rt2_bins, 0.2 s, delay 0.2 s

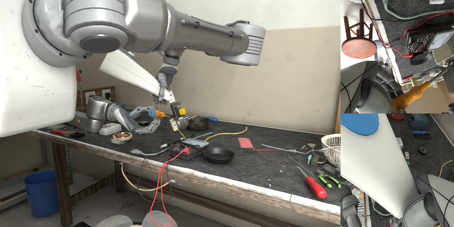R 580 -18 222, -42 -19 -89, 55 72 -42, 3, tips 18 43 130, 25 65 133, 6 58 131, -11 66 129. L 504 -52 185, 36 -84 40, 12 47 88, 22, tips 15 -29 133, 26 -66 135, 7 -68 134, -11 -68 131. Camera -220 -582 389, 82 53 -22, 54 -84 -1

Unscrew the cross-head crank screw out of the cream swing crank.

0 128 128 128 128 128 128 255 128 128 128 128 128 128 128 128 128 128 128 128 133 118 132 122 135 155 239 128 128 128 128 128 128 128 128 128 128 128 128
